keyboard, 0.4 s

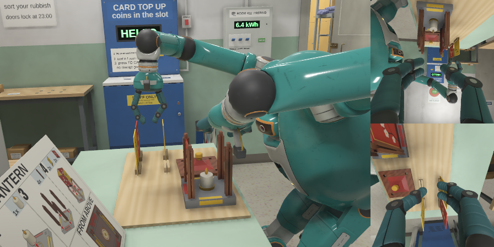R -123 249 953, -5 100 -1, -99 -5 -10, 20, tips 0 -19 146, 12 17 146, -12 18 146. L 72 204 669, -11 49 86, -99 -1 -13, 31, tips 0 25 145, 12 -24 147, -12 -24 147. Base. Camera 464, -1 27 96, 100 3 0

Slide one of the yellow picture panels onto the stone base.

R> a50 f28 w54 l1 L> x1
